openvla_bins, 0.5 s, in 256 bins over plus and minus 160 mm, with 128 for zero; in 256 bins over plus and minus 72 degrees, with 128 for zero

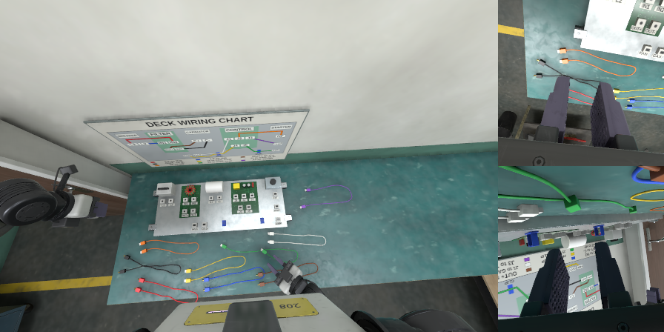R 101 394 680, -64 -33 70, -66 70 -27, 28. L -458 134 500, 0 36 93, 100 -6 2, 24. Base. Head -4 69. Camera 852, 0 -36 -93

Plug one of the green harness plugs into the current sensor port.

115 119 149 128 126 123 77 128 128 128 128 128 128 65 128 128 128 128 128
